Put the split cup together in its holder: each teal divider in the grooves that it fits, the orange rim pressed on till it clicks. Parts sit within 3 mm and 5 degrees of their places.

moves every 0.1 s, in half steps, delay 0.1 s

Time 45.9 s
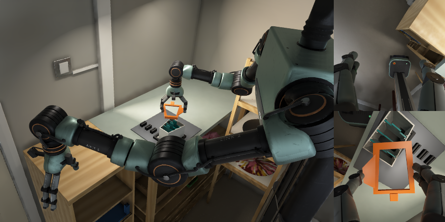C535 R529694524503600499402503520101t500439646i512555647m488559647e605640506 L437666376500600500522500598126t500575645i512426647m488426647e515618359

R502498437498566499500
R501498443500562500500
R502500456500546500500
R503500473500526500500
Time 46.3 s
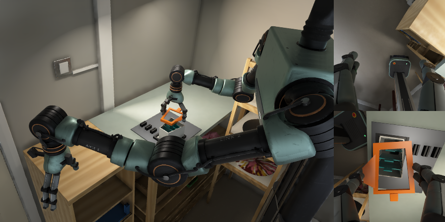C535 R529694512503600498421503562101t500439646i512555647m488559647e606644499 L437666376500600500522500598126t500575645i512426647m488426647e515618359

R501500487
hold
R501498498500500500500
hold
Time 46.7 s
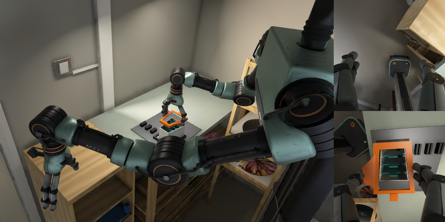C535 R529694510503600498426504567101t500439646i512555647m488559647e606645498 L437666376500600500522500598126t500575645i512426647m488426647e515618359

R501500498
R501512498502500501500
R500526500504502500500
R503534499
R503534499502500501500
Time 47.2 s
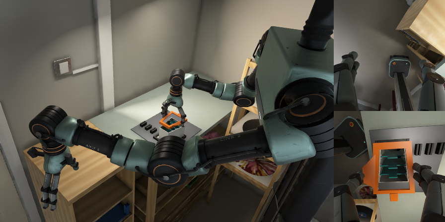C535 R529697510502600499426503568101t500439646i512555647m488559647e606646496 L437666376500600500522500598126t500575645i512426647m488426647e515618359

R503528499
R501520498
R501514498
R501512498
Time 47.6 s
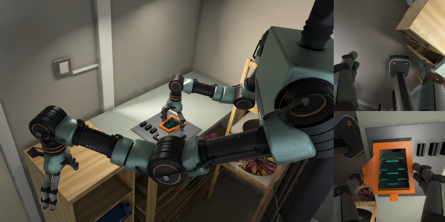C535 R529704510502600499426502568101t500439646i512555647m488559647e606647493 L437666376500600500522500598126t500575645i512426647m488426647e515618359

hold
hold
hold
R503500499t500526500i500479500m500480501
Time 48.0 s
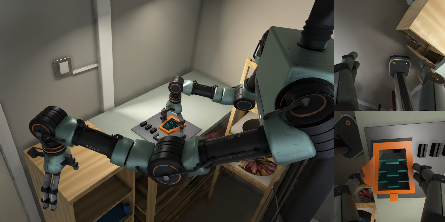C535 R529705510502600499426502568101t500439646i512555647m488559647e606647493 L437666376500600500522500598126t500575645i512426647m488426647e515618359

R503504499t500542497i500468498m500468500
R503510499t500547494i500463496m500463498
R503514499t500548493i500461495m500461497
R503520499
R503524499
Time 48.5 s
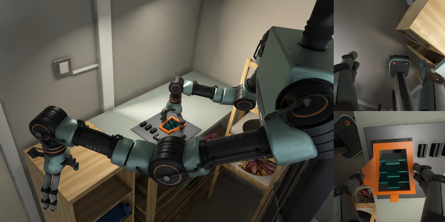C535 R529706510501600500426501568099t500441645i512555646m488559646e606647492 L437666376500600500522500598126t500575645i512426647m488426647e514617359

R504524500t500548493i500462496
R504526500
R503526502
R503526502
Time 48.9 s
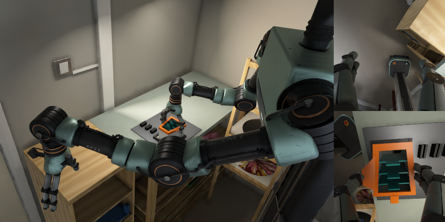C535 R528707509500600501426500568098t500441645i512555646m488559646e605648492 L438666375500600500522500598126t500575645i512426647m488426647e514617359

R505528503
hold
R505526503
hold
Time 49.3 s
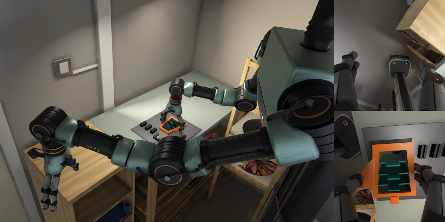C535 R528708509500600501427499568097t500442644i512554646m488558646e606648491 L437666375500600500522500598126t500575645i512426647m488426647e514617359

hold
R507512504496500495500
R507504504
R504496505
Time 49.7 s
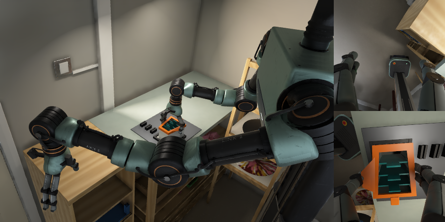C535 R528708509499600501427499568097t500443644i512555646m488559646e606648491 L437666375500600500522500598126t500575645i512426647m488426647e514617359

R505490503
R506490502
hold
hold
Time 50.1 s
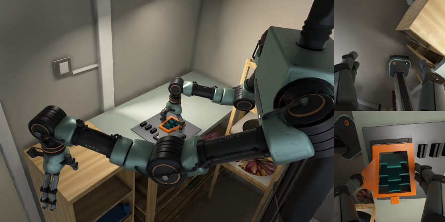C535 R528707510501600500427501568097t500444644i512555646m488559646e606648492 L437666376500600500522500598126t500575645i512426647m488426647e515618359

hold
R503502499
R503508499
hold
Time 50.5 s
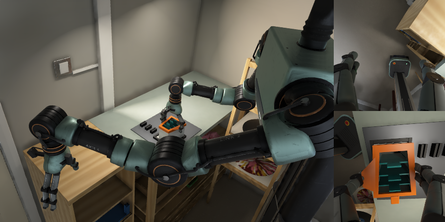C535 R528707510501600500426501568096t500444644i512555646m488559646e606647492 L437666376500600500522500598126t500575645i512426647m488426647e515618359

hold
R506504502
hold
R502498501500500500500
hold
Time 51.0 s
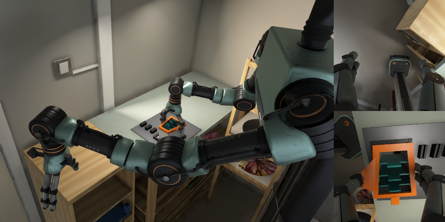C535 R528707509501600500427500568096t500444644i512555646m488559646e606648492 L437666376500600500522500598126t500575645i512426647m488426647e515618359

hold
hold
R503498499500500500500
hold
hold
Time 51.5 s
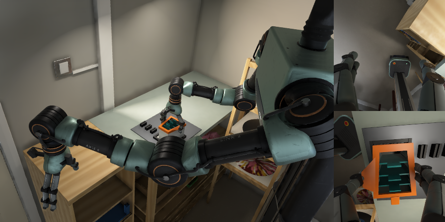C535 R528707509501600500427500568096t500444644i512555646m488559646e606648492 L437666376500600500522500598126t500575645i512426647m488426647e515618359

hold
Rt500542496i500463497m500462499
Rt500521501i500482501m500482502
Rt500499500i500500501m500501500
Rt500498500i500501500m500501500
Rt500498500i500502500m500502500
Rt500498500i500503500m500503500
Rt500492500i500509500m500508500
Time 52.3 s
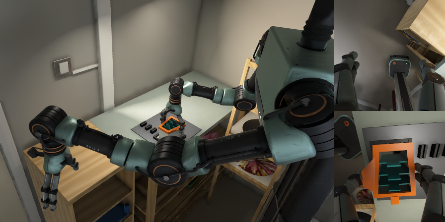C535 R528707509501600500427500568103t500440644i512558646m488562646e606648492 L437666376500600500522500598126t500575645i512426647m488426647e515618359

Rt500488501i500513500m500512500
Rt500489501m500507500
R501498498t500493501
Rt500498500
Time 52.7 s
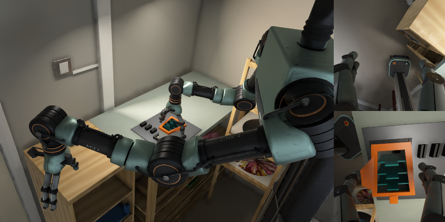C535 R528707510501600500427500568126t500429645i512570646m488573646e606648492 L437666376500600500522500598126t500575645i512426647m488426647e515618359

Rt500501500m500499500
hold
R503488499498500499500
R504472500499500497500
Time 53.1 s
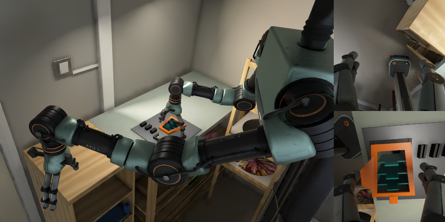C535 R528706510501600500427501568126t500428645i512571646m488571646e606647492 L437666376500600500522500598126t500575645i512426647m488426647e514618359

R504448500
R503426499
R507416504
R515416510
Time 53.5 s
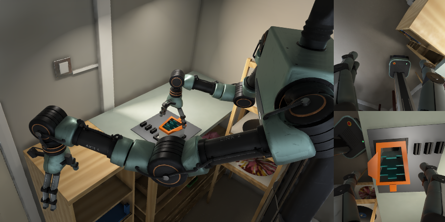C535 R528695510502600500427501568126t500428645i512571646m488571646e606646496 L437666376500600500522500598126t500575645i512426647m488426647e514618359

R519428515
R519450515
R513472509
R508486503
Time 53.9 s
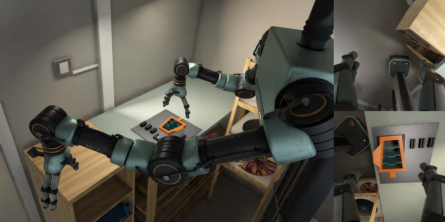C535 R532682513502600500427501568126t500428645i512571646m488571646e609639507 L437666376500600500522500598126t500575645i512426647m488426647e515618359

hold
R501498498
hold
hold
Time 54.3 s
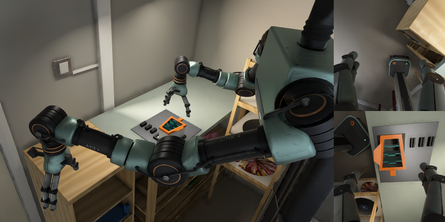C535 R532682513502600500427501568126t500428645i512571646m488571646e609639507 L437666376500600500522500598126t500575645i512426647m488426647e514617359

hold
hold
hold
hold
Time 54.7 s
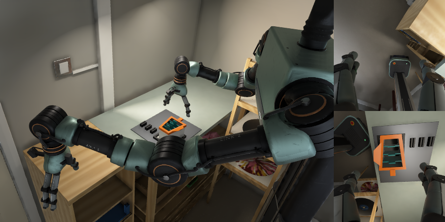C535 R532682513502600500427501568126t500428645i512571646m488571646e609639507 L437666376500600500522500598126t500575645i512426647m488426647e515618359

hold
hold
hold
hold
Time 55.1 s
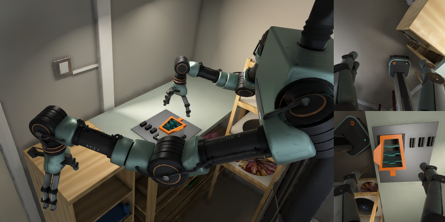C535 R532682513502600500427501568126t500428645i512571646m488571646e609639507 L437666376500600500522500598126t500575645i512426647m488426647e514618359

done
